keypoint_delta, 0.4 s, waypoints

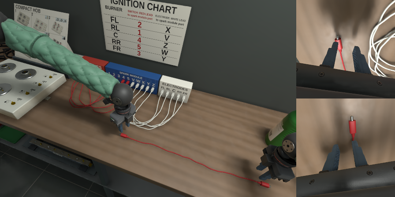R 499 610 239, 0 100 0, -23 0 -97, 28. L -73 609 435, 0 100 0, 65 0 76, 33. Base. Camera 663, 5 69 72, 100 -7 0

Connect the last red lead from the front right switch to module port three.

R523504472504500498496499500 L500504479496499504502499499 B500500500
